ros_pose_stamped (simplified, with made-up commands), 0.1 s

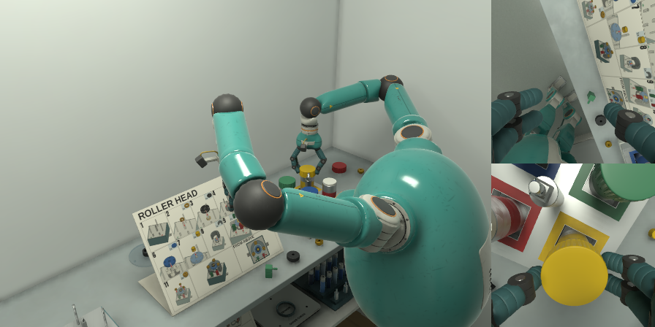R 401 -300 140, 1 2 -100, 99 17 1, 49, tips 0 -33 145, 12 33 146, -12 33 146. L 376 266 341, 0 1 -100, 72 -69 0, 56, tips 0 37 145, 12 -36 146, -12 -36 146. Base. Camera -179 1151 979, 44 -77 -46, -88 -48 -4
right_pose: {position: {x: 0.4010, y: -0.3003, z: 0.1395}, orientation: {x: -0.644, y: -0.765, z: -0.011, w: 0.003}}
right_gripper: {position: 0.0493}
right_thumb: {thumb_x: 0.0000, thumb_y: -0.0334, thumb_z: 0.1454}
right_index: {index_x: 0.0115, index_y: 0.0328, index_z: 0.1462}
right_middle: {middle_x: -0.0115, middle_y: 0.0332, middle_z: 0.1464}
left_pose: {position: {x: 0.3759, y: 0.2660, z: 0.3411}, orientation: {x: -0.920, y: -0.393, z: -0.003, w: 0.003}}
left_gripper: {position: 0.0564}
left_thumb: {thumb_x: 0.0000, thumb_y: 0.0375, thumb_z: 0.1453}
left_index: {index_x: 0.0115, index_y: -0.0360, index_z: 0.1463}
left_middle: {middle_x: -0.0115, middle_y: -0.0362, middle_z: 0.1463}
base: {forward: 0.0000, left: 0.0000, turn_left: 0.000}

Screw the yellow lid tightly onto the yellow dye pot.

right_pose: {position: {x: 0.4012, y: -0.3006, z: 0.1376}, orientation: {x: -0.812, y: -0.583, z: -0.011, w: 0.000}}
right_gripper: {position: 0.0342}
right_thumb: {thumb_x: 0.0000, thumb_y: -0.0140, thumb_z: 0.1402}
right_index: {index_x: 0.0115, index_y: 0.0170, index_z: 0.1426}
right_middle: {middle_x: -0.0115, middle_y: 0.0166, middle_z: 0.1428}
left_pose: {position: {x: 0.3763, y: 0.2657, z: 0.3412}, orientation: {x: -0.920, y: -0.393, z: -0.003, w: 0.003}}
left_gripper: {position: 0.0566}
left_thumb: {thumb_x: 0.0000, thumb_y: 0.0377, thumb_z: 0.1453}
left_index: {index_x: 0.0115, index_y: -0.0363, index_z: 0.1463}
left_middle: {middle_x: -0.0115, middle_y: -0.0360, middle_z: 0.1463}
